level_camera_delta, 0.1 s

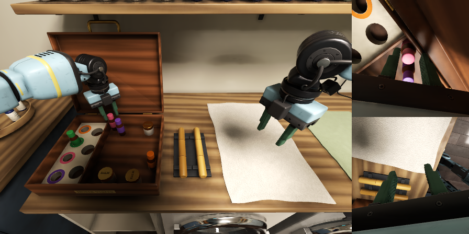R 258 303 272, 0 100 0, 43 0 -90, 50. L -273 410 472, 1 100 0, 75 -1 66, 36. Base. Head 0 42. Camera 501, 0 67 74, 100 0 0

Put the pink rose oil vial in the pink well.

R500501502500500500500 L499507501500500500501 B500500500 E500500
